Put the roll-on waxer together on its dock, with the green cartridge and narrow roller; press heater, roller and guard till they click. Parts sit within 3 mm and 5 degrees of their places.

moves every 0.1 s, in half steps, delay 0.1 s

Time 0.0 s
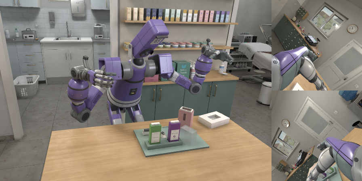C520 R475574483600504496496496400096t515488623i521606624m504606625r487607622e420647528 L633562557457515411410501544096t515512623i521394624m504394625r487393622e615629615

hold
R500496500 L500496500
R500486500e484484511 L500488502e498488510
R500474502e474468519 L500474502e497476514
R498464502e476458520 L498464502e497464514
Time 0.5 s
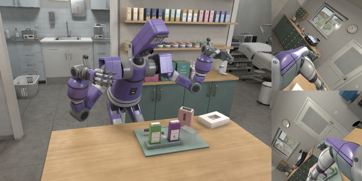C520 R475571484600504496496496400096t515488623i521606624m504606625r487607622e417643530 L633559558457515411410501544096t515512623i521394624m504394625r487393622e615626616

R500454502e477450514 L498454500e499456514
R500446500498500500500e476442508 L500446500498500500500e501446515
R500448500e480444506 L500446502e502448513
R500452502e485448505 L500452502e500452510
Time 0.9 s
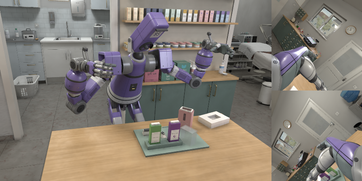C520 R475560484600504496496495400096t515488623i521606624m504606625r487607622e412631532 L633548558457514411410502544096t515512623i521394624m504394625r487393622e615616619

R500456502e491452506 L500456500e499454508
R500458500e495456507 L500458500e497458506
R500456500e495454507 L500456502e497456506
R500454500e492452509 L500454502e497454506
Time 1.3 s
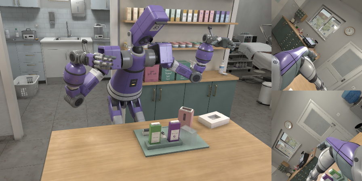C520 R475550484600503496496495400096t515488623i521606624m504606625r487607622e410621533 L632538558457514411410502544096t515512623i521394624m504394625r487393622e615606621

R500456500e494452509 L500456500e497456506
R500456500e496454509 L500456500e495456505
R500454502e496452511 L500456502e495454505
R498452502498500500500e495450513 L500452502e493452507
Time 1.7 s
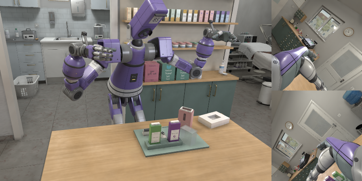C520 R475541484600503496496495400096t515488623i521606624m504606625r487607622e409610535 L632529559457514411410502544096t515512623i521394624m504394625r487393622e614596622

R498454500e495450513 L500454500e493452507
R500458500e495452513 L500458500e492456509
R500460500e493452513 L500460500e492458511
R500468498502500500500e495456517 L502466498e490462510
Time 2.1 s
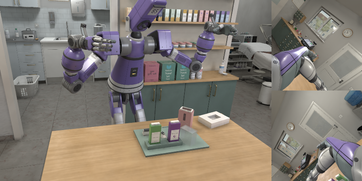C520 R475531484600503496496494400096t515488623i521606624m504606625r487607622e408600538 L632519559457514411410502544096t515512623i521394624m504394625r487393622e613586624

R501478496e499464524 L503478496e484470507
R503492494502500500500e498476520 L503492494502500500500e486482508
R503502494504502501500e496490511 L501502494
L501506494
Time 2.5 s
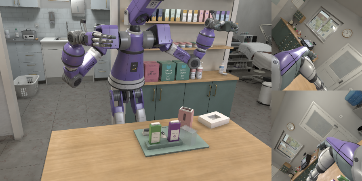C520 R475529483600503496496496400096t515488623i521606624m504606625r487607622e408595542 L633517557457515411410501544096t515512623i521394624m504394625r487393622e610582625

R500496502
hold
hold
R500498502 B499499498
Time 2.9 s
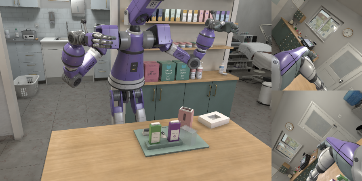C520 R475529483600503495496497400096t515488623i521606624m504606625r487607622e407594542 L633517557457515411410502544096t515512623i521394624m504394625r487393622e610582625

L500498502 B498494490
B495486478
B491478466
B488473458
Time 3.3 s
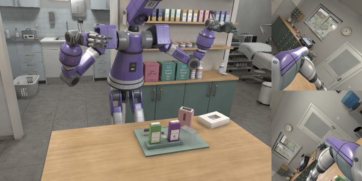C520 R464529484599504490490497401096t515488623i521606624m504606625r487607622e399595547 L625517549452515414413501549096t515512623i521394624m504394625r487393622e606582618

B486469451
B486468449
B486468449
B487470451
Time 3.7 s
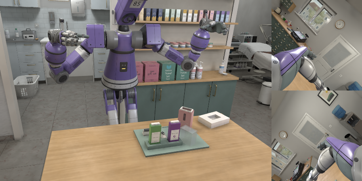C520 R431529491597503475475497403096t515488623i521606624m504606625r487607622e377595562 L601517531440515422421502561096t515512623i521394624m504394625r487393622e592582602

B488474457
B491479466
B494486478
B498494490
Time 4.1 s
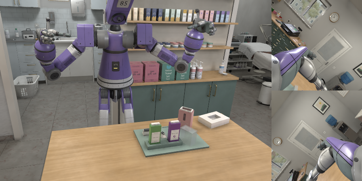C520 R409529499594503465465497406096t515488623i521606624m504606625r487607622e363595575 L582517521432515428428502569096t515512623i521394624m504394625r487393622e582582592

hold
hold
hold
hold
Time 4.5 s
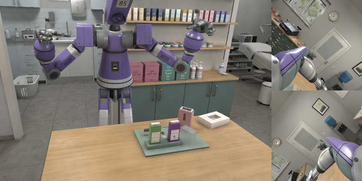C520 R410529499594504465465497406096t515488623i521606624m504606625r487607622e363595575 L583517521432515428428502569096t515512623i521394624m504394625r487393622e581582592

hold
hold
hold
hold
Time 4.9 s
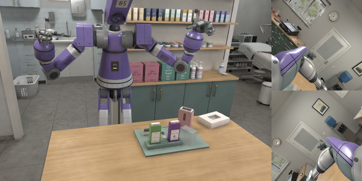C520 R409529499594503465465497406096t515488623i521606624m504606625r487607622e363594575 L582517521432515429428502569096t515512623i521394624m504394625r487393622e581582592

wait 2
Lr500501500
Li501500500m501500500r500518501
Li502500500r500547490
Li502500500m502500500r502562461
Lr503542450
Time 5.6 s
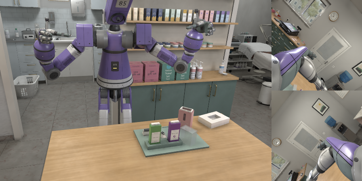C520 R409529499594503465465497406096t515488623i521606624m504606625r487607622e363594575 L582517521432515429428502569096t515512623i523395624m505394625r487430617e581582592

Lr502516458
hold
hold
hold
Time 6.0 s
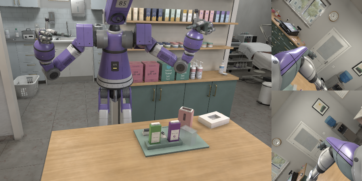C520 R409529499594503465465496406096t515488623i521606624m504606625r487607622e363594575 L582517521432515429428502569096t515512623i523394624m506394625r490460567e581582592

L501506494
L506524479504496501500
L512554459510492500500e492518519
L517586442513488498500e488526532
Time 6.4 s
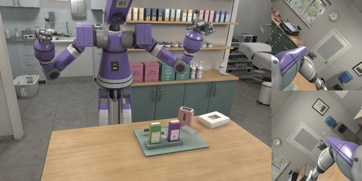C520 R409529499594503465465496406096t515488623i521606624m504606625r487607622e363594575 L583520518433516428427500568096t515512623i523394624m506394625r490460566e580584593

L519618430517484497500e482534541
L517648432520482494500e477538548
L511676441523482488500e472538560
L504690460523486484500e469536565
